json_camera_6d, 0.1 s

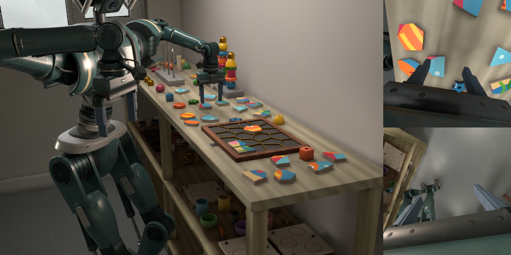R -173 -9 1056, 3 94 33, -44 31 -84, 110. L 83 -120 1881, 4 94 33, 95 -13 28, 69. Base. Camera 597, -3 -94 -33
{"right": {"position": [-0.173, -0.009, 1.056], "rotation": [0.897, 0.122, -0.425, -0.441, 0.313, -0.841], "gripper": 0.110}, "left": {"position": [0.083, -0.120, 1.881], "rotation": [-0.304, -0.303, 0.903, 0.952, -0.131, 0.276], "gripper": 0.069}, "base": [0.000, 0.000, 0.000]}

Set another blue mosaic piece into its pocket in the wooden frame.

{"right": {"position": [-0.173, -0.009, 1.056], "rotation": [0.897, 0.121, -0.425, -0.441, 0.312, -0.842], "gripper": 0.110}, "left": {"position": [0.068, -0.140, 1.943], "rotation": [-0.304, -0.309, 0.901, 0.952, -0.130, 0.277], "gripper": 0.069}, "base": [0.000, 0.000, 0.000]}
